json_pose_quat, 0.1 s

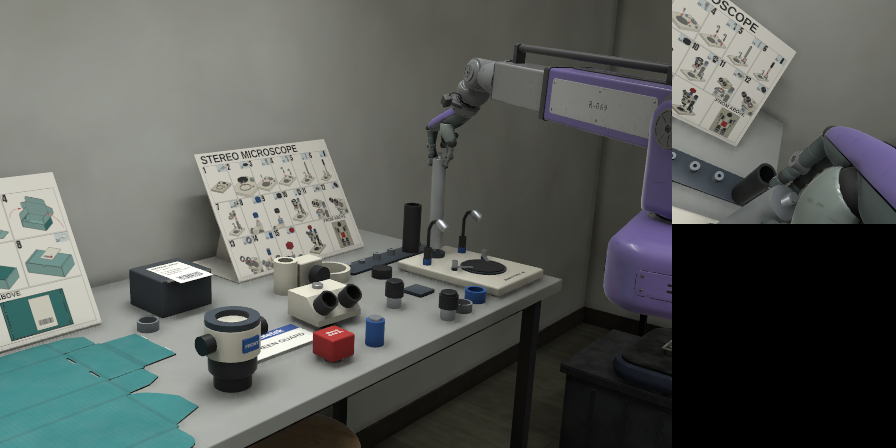R 662 -429 253, -1 0 -100, 90 -43 -1, 24, tips 16 26 122, 24 64 123, 6 65 123, -8 29 64, -17 31 56. Base. Camera -48 1162 530, 51 -82 -24, -85 -53 3
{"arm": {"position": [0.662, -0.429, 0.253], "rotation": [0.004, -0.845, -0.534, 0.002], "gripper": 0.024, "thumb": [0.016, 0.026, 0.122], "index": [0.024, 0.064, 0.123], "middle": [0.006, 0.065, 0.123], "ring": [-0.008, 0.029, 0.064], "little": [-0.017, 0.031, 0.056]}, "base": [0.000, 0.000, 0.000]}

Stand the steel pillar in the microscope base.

{"arm": {"position": [0.661, -0.430, 0.251], "gripper": 0.009, "thumb": [0.019, 0.055, 0.111], "index": [0.022, 0.047, 0.119], "middle": [0.005, 0.051, 0.117], "ring": [-0.008, 0.029, 0.063], "little": [-0.016, 0.031, 0.057]}}
